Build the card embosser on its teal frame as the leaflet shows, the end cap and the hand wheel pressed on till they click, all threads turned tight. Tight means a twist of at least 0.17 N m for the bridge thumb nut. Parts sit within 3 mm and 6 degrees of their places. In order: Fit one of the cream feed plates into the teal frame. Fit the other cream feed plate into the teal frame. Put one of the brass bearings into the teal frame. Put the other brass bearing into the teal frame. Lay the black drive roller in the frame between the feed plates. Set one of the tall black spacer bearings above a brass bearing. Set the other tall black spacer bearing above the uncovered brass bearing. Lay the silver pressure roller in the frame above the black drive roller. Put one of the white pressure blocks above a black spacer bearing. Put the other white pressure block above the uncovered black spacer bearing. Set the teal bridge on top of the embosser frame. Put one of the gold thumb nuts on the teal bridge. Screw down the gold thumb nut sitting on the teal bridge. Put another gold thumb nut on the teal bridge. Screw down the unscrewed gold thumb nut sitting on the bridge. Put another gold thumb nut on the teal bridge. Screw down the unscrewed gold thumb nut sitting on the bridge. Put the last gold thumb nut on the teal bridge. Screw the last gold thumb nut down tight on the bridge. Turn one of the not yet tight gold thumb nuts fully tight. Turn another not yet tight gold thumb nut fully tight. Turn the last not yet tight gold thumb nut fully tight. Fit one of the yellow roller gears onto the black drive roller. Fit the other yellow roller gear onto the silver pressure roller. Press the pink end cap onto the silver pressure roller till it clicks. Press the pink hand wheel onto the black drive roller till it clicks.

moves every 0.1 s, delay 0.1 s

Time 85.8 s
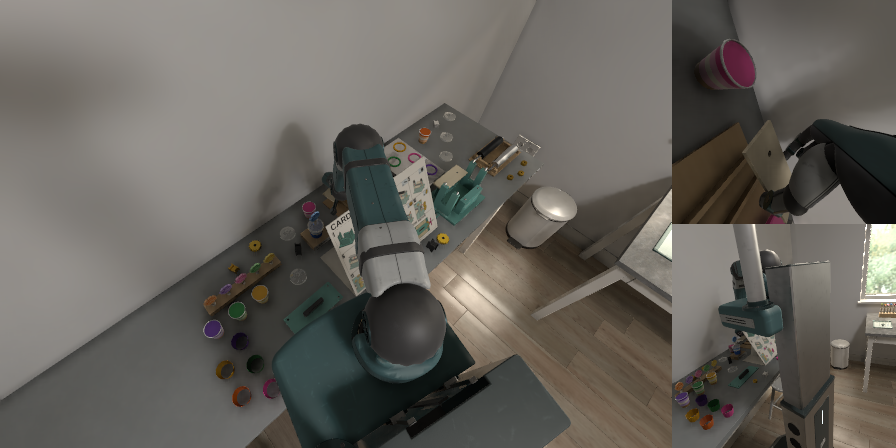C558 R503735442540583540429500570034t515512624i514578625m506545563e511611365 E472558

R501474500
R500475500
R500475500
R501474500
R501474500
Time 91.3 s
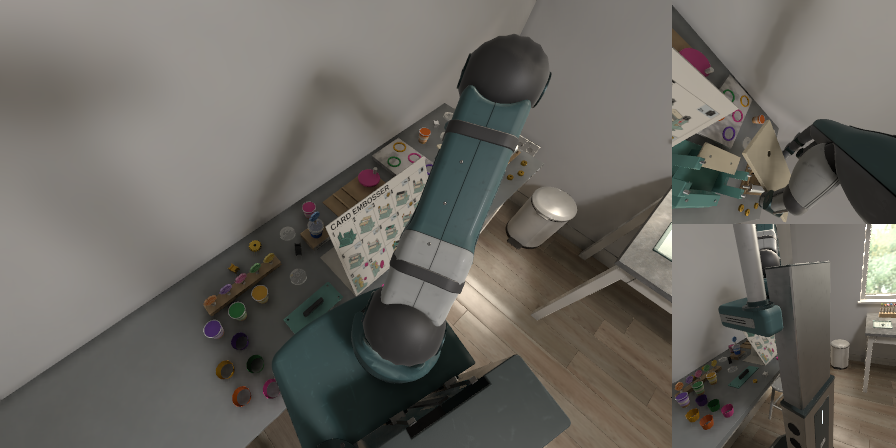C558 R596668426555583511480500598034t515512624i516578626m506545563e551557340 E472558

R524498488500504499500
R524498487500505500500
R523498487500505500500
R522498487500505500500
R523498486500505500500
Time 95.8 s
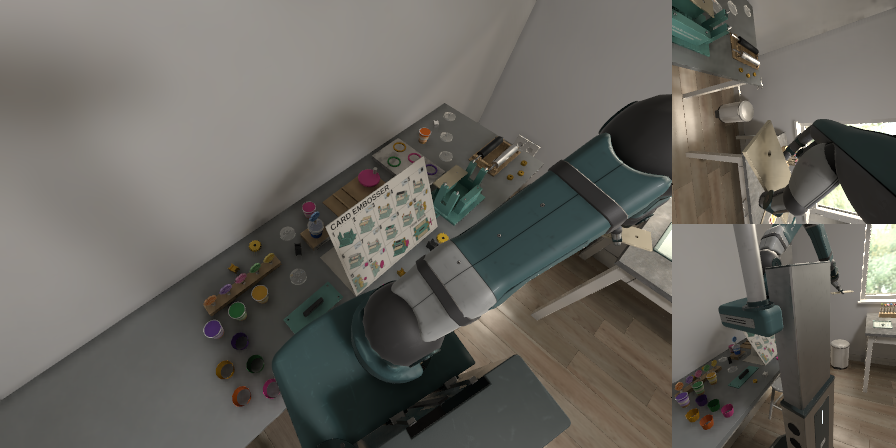C558 R672663348550582474546500589034t515512624i514578625m506545563e580554308 E472558

hold
R500500499
hold
hold
B500500504
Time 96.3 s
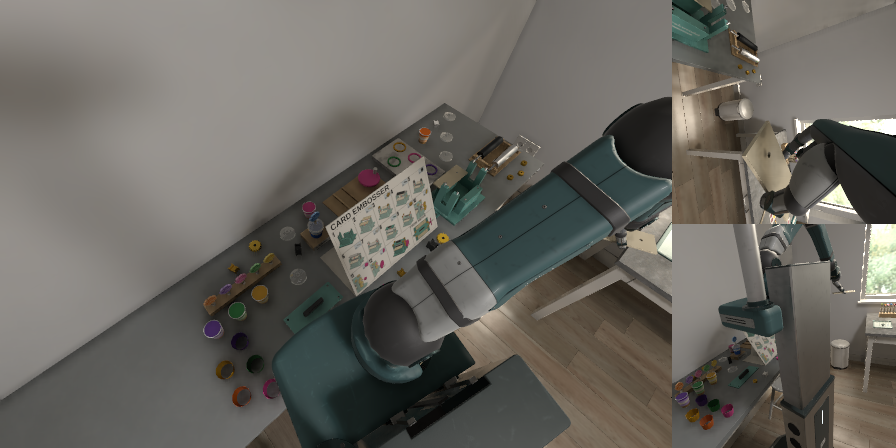C558 R673663347550583474547500588034t514512624i516578626m506545563e580554307 E472558

B499500512
B498500522
Rt502517498i501483497 B497500532
B496500540
R499499501 B496500547
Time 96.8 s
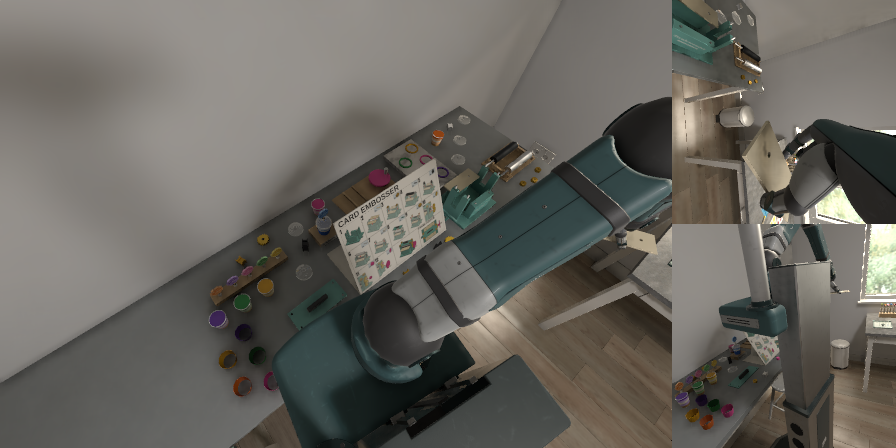C558 R673663347550583474547500588034t514512624i516578626m506545563e580554307 E472558

B495500554
B495500561
B494500568
R500500500 B493500573
B493500576
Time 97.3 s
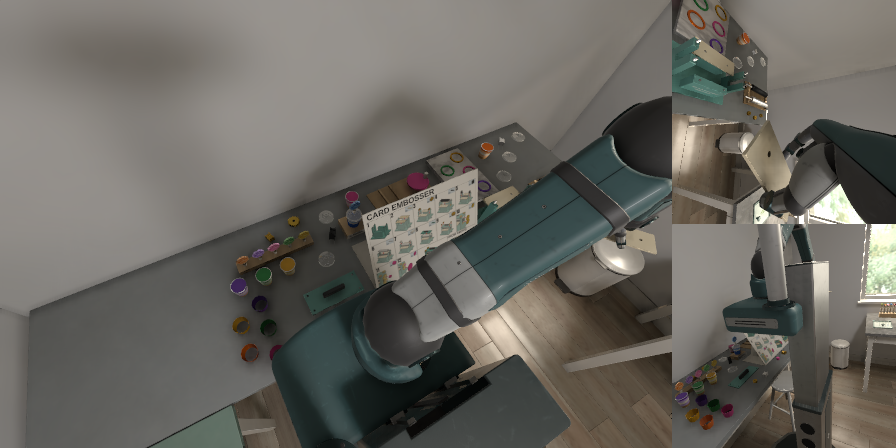C558 R673662347550583474547500588034t514512624i516578626m506545563e581554306 E472558

B493499580
B493499583
R499500501t503517498i501483497 B492499584
B492499584
B492499584
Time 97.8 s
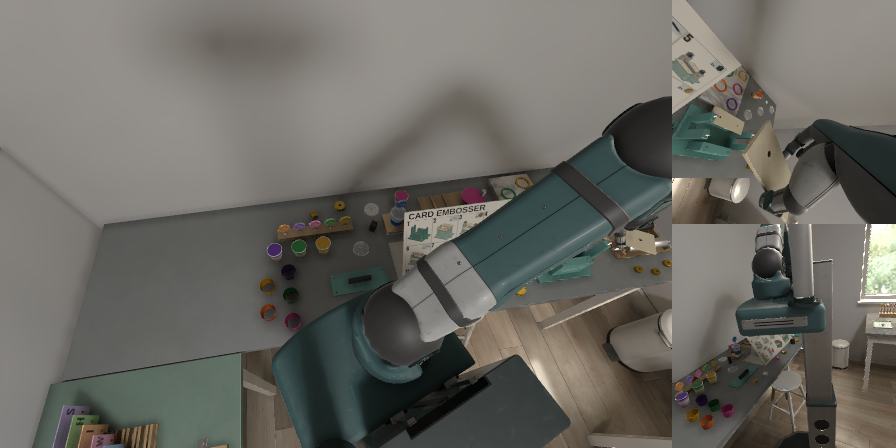C558 R673663347550583474547500588034t516512624i516578626m506545563e581554306 E472558

B493499582
B493499579
B493499576
B494499572
B494499566
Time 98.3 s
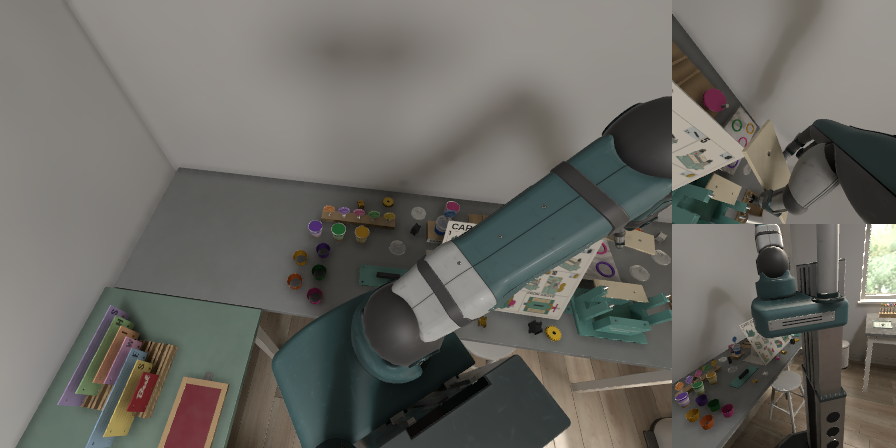C558 R673663347550583474547500588034t517512624i515578625m506545563e581554306 E472558

Rt499517498 B495499559
R500500500 B495500553
B496500546
B497500538
B498500529
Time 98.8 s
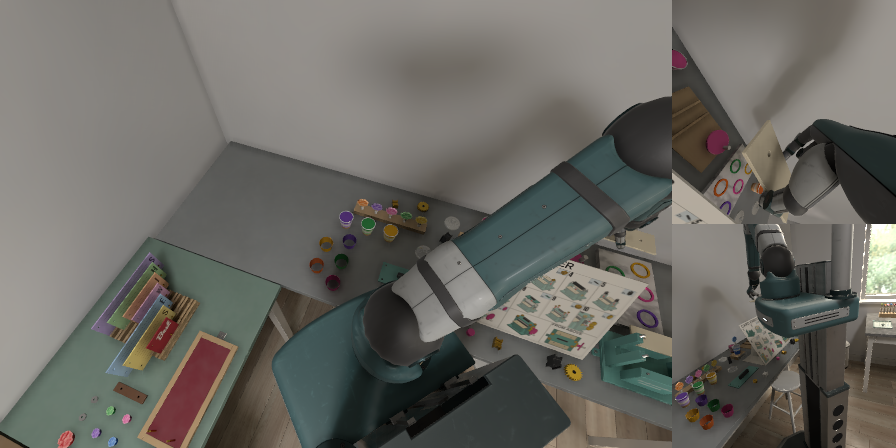C558 R673663347550583474547500588034t515512624i515578625m506545563e581554307 E472558

R500500500 B498500520
B499500511
R501499498 B498500504
R500499499 B492500501
B483500502
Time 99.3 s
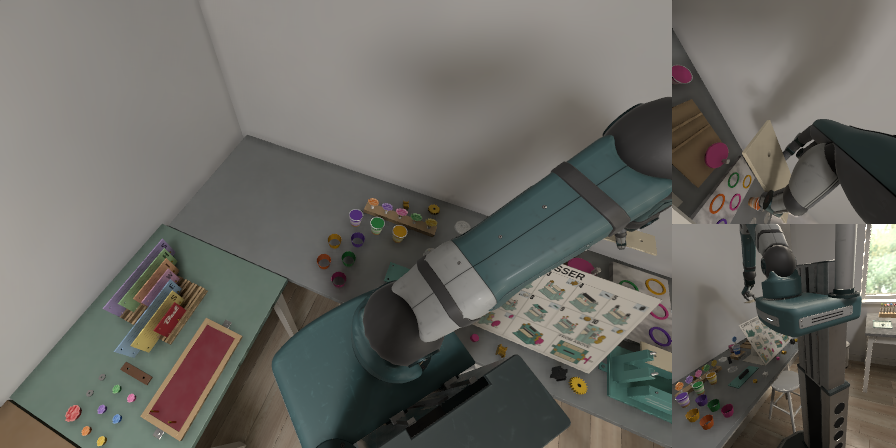C558 R673663346550582473547500588034t515512624i515578625m506545563e580554307 E472558

B473500503
B463500504
B454500505
B447499507
B441499509
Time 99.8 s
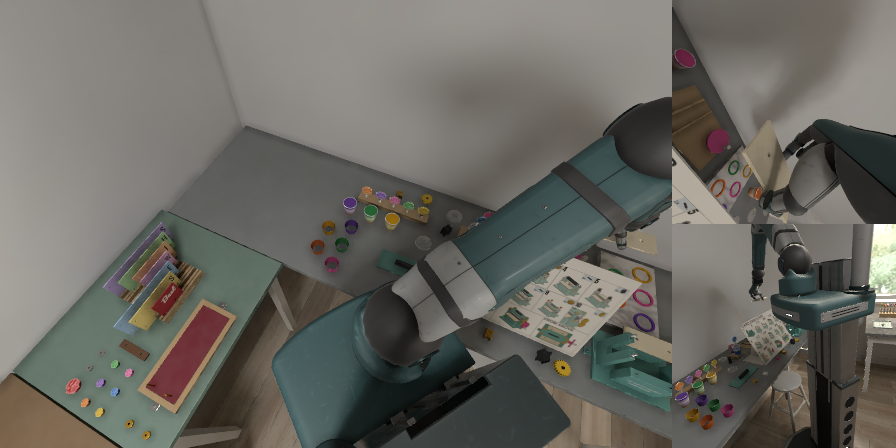C558 R673663346550582473547500588034t515512624i515578625m506545563e579554309 E472558

B437499508
B433499507
B430499509
B430499509
R500500500 B430499509
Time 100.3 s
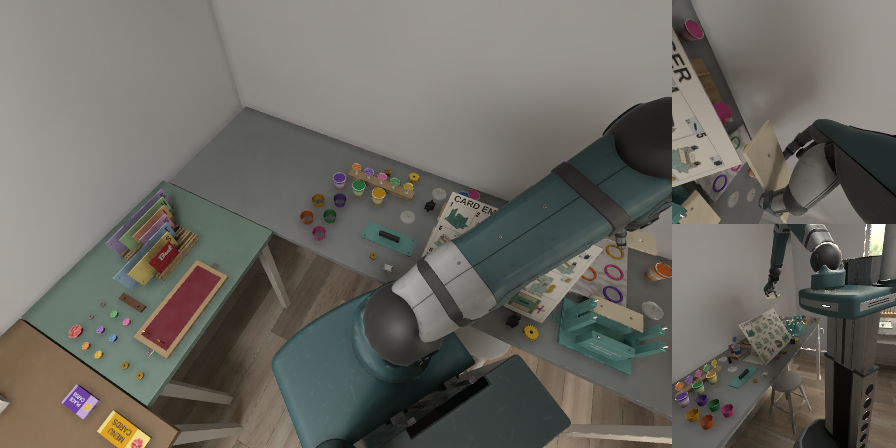C558 R673663347550583474547500588034t515512624i515578625m506545563e578554310 E472558

B432500509
B436500508
B441500509
B448499509
B455500507
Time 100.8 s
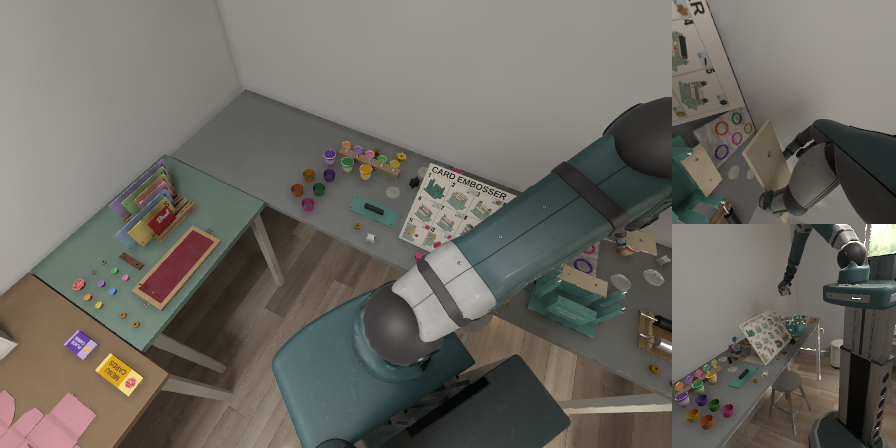C558 R673663347550583474547500588034t515512624i515578625m506545563e579554310 E472558

B463500504
B472500503
B481500504
B491500502
hold
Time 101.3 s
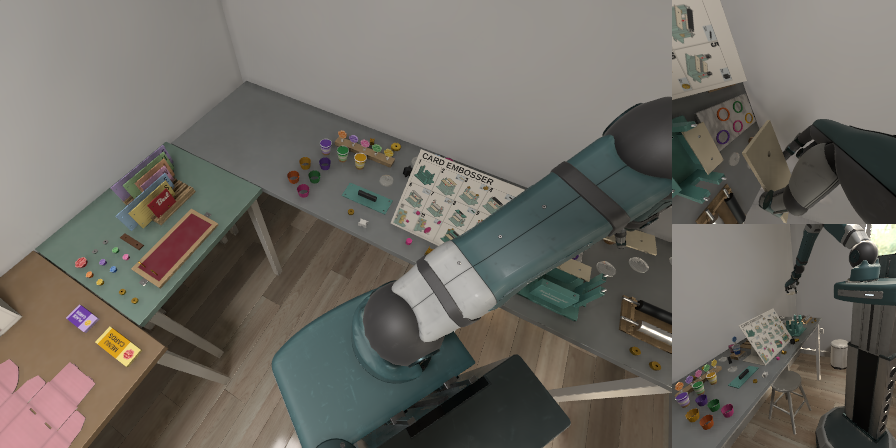C558 R673663347550583474547500588034t515512624i515578625m506545563e580554308 E472558

hold
R498512501 B500500500
R498527500
R497542501
R496551503501500500500
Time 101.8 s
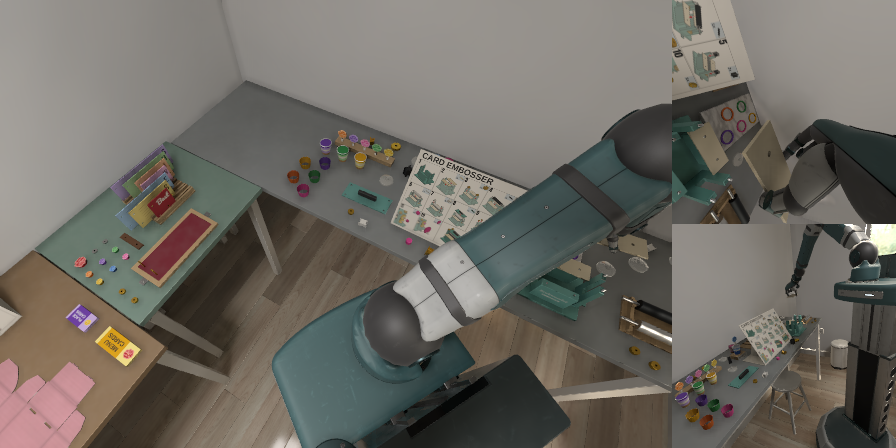C558 R672670347550583474547500588034t515512624i515578625m506545563e582557309 E472558

R495555504
R495555503501500501500
R495553502
R495549503501500500500
R496537503501500500500
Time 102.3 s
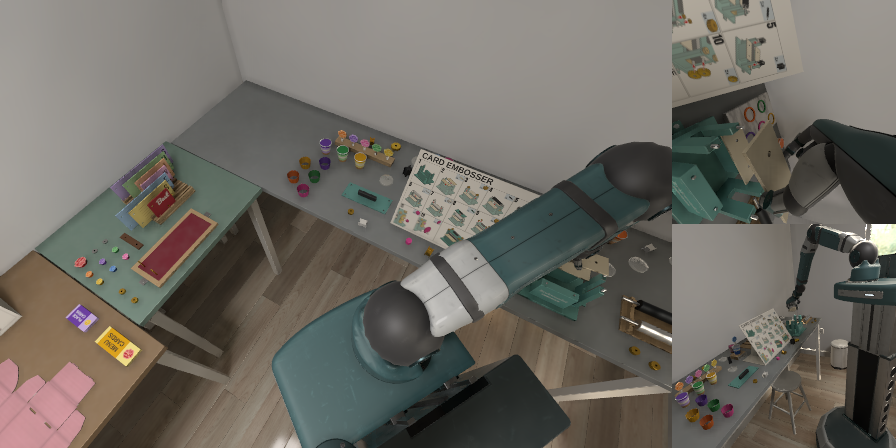C558 R670699348549584475547499588034t515512624i515578625m506545563e592575314 E472558

R497524502
R498511501
hold
hold
hold
hold
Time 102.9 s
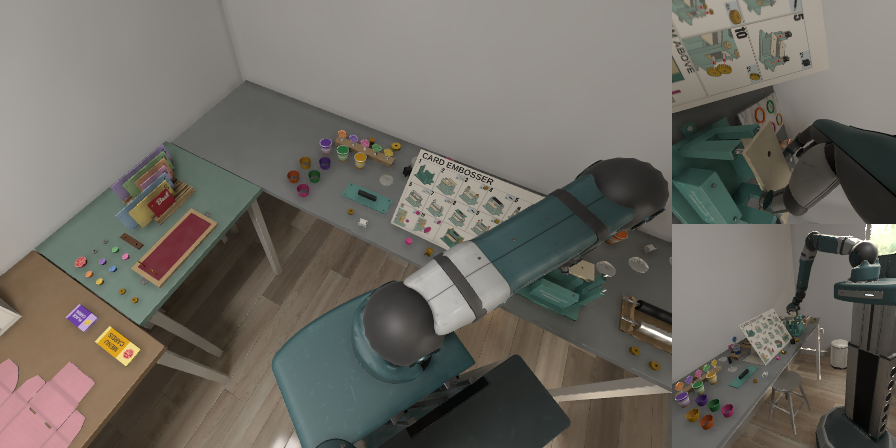C558 R669708349549584475547499588034t515512624i515578625m506545563e596584316 E472558

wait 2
R504502490500501499500
R508507481499503499500
R509515474499504499500
R509523472499504499500t501517498
R506531481
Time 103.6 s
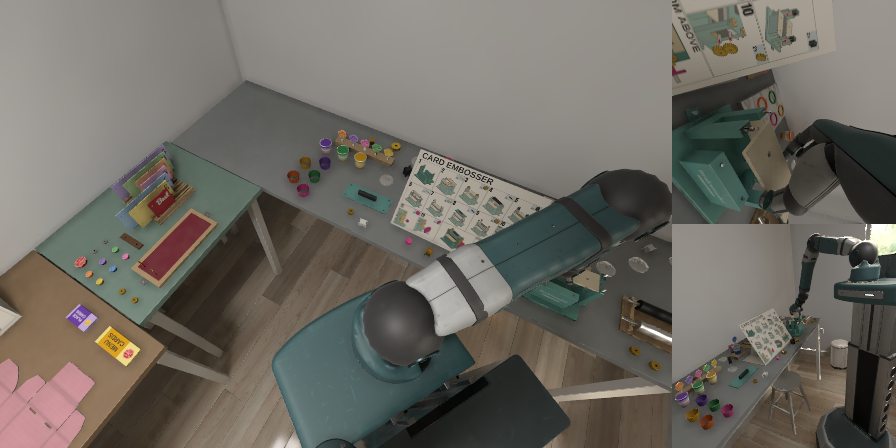C558 R672712341549583473551499586034t515512624i515578625m506545563e598587314 E472558

R503534492
R500530499
R500522500
R500511500
hold
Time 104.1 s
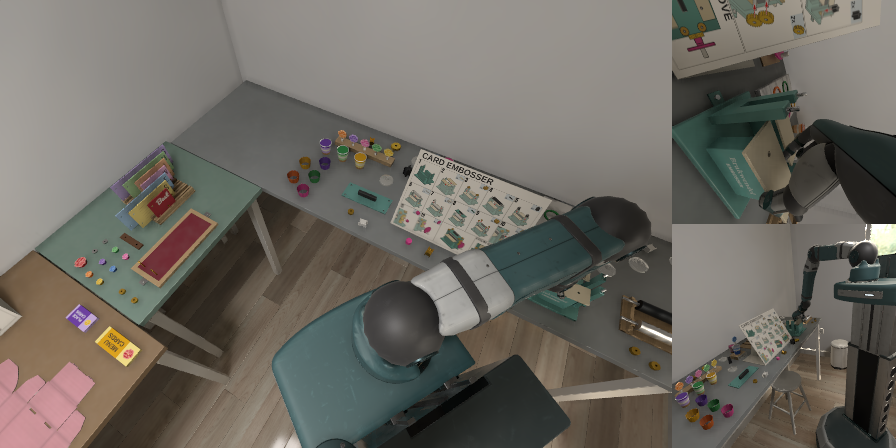C558 R673727337549583471552499585034t515512624i515578625m506545563e602600312 E472558

R499500500
R499500500500500500500
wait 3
R500504500t502514499i501486498
R500508500t502511499i501489498
R500507500t501510499i501490498
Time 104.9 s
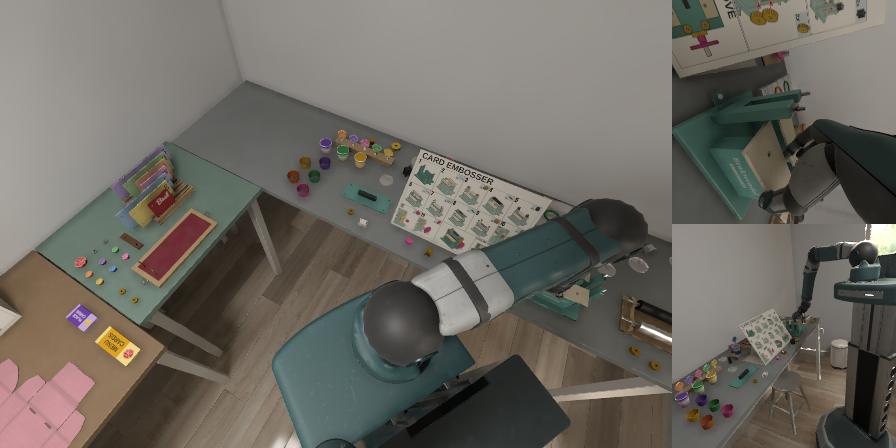C558 R673728337549582471552499585034t516512625i515578625m506545563e602602312 E472558

Rt499509500i500491499
Rt499508499i501492499
Ri501493499
Rt499507499i501494499m500500501
R500499500501501502500t499507500
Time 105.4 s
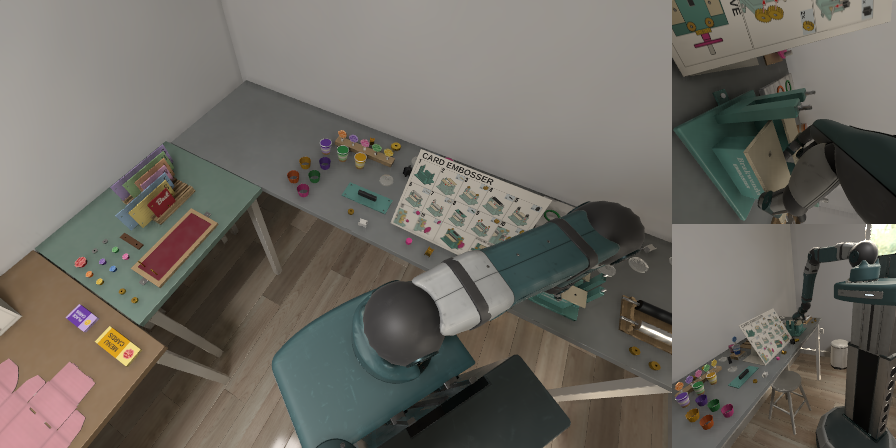C558 R673729337549582471552499585035t516511624i515578625m506545563e602604312 E472558

R501499500502503504500i500494500m500500502
R501499500502504505500
R501499500502504504500
Rm500499501
R500499500501501501500
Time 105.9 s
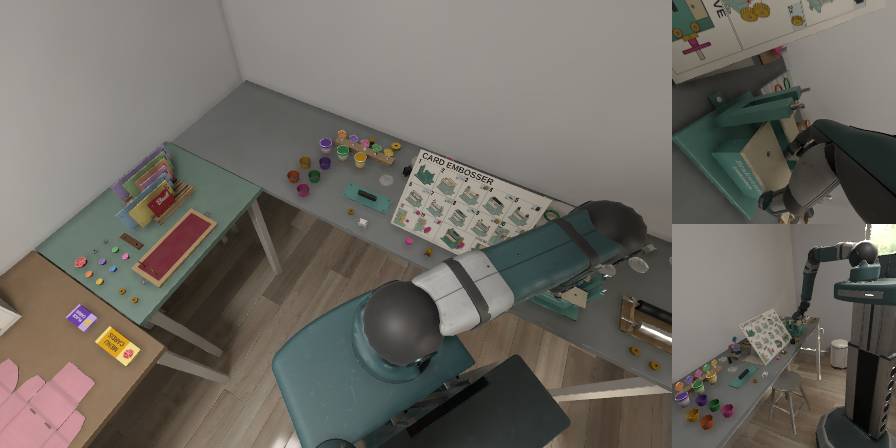C558 R674729337542586472557500583035t515511625i515578626m506545565e602603312 E472558

hold
R500500500500500500500
hold
R500498500
R500495500
